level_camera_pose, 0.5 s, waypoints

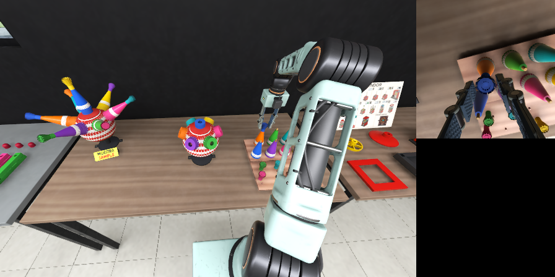R 292 509 605, 0 100 0, 100 0 7, 40. Base. Camera 660, 0 71 70, 100 0 0
R573627401500600500600500507040 B500500500

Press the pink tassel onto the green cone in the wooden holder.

R571618391
